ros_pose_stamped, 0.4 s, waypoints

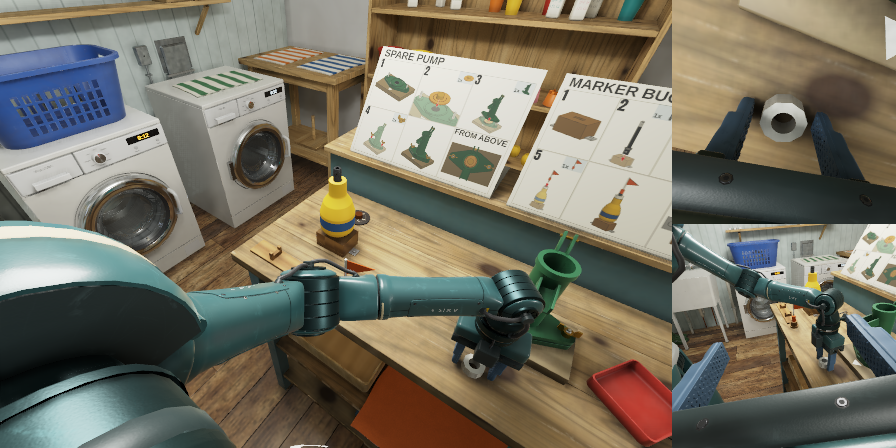R 287 -269 315, 26 96 -7, 96 -24 16, 110. L 481 5 15, 0 0 -100, 10 -100 0, 54. Base. Head 36 40. Camera 98 50 600, 62 45 -64, 59 -81 0
right_pose: {position: {x: 0.2869, y: -0.2691, z: 0.3150}, orientation: {x: -0.543, y: -0.491, z: -0.571, w: 0.371}}
right_gripper: {position: 0.1100}
left_pose: {position: {x: 0.4815, y: 0.0048, z: 0.0154}, orientation: {x: 0.999, y: 0.049, z: 0.000, w: 0.001}}
left_gripper: {position: 0.0544}
base: {forward: 0.0000, left: 0.0000, turn_left: 0.000}
head: {pan: 0.628, tilt: 0.698}

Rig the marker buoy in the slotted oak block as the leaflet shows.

right_pose: {position: {x: 0.2869, y: -0.2692, z: 0.3150}, orientation: {x: -0.543, y: -0.491, z: -0.571, w: 0.371}}
left_pose: {position: {x: 0.4814, y: 0.0048, z: 0.0156}, orientation: {x: 0.999, y: 0.049, z: 0.000, w: 0.001}}
left_gripper: {position: 0.0143}
